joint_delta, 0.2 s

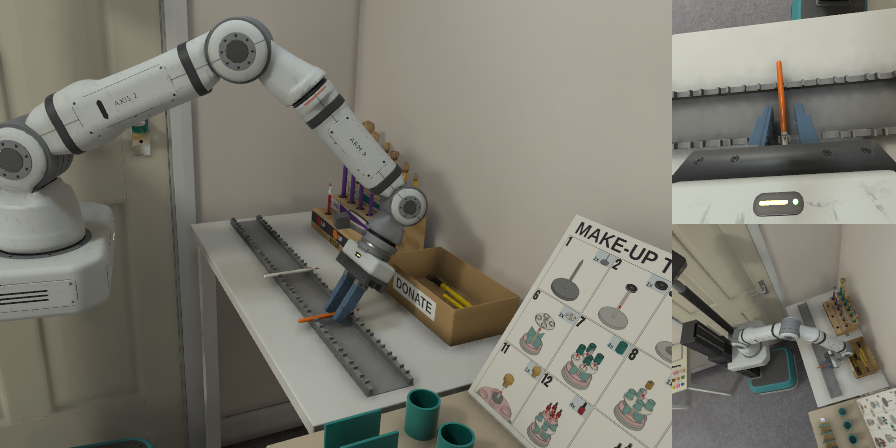R joints 17 58 80 -14 73 -16, 550 -202 23, -54 -8 -84, -13 99 -1, 26. Torso joints 467. Camera 259 -1057 522, 29 89 -35, 95 -30 4

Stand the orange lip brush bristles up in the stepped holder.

R500500500500500500475
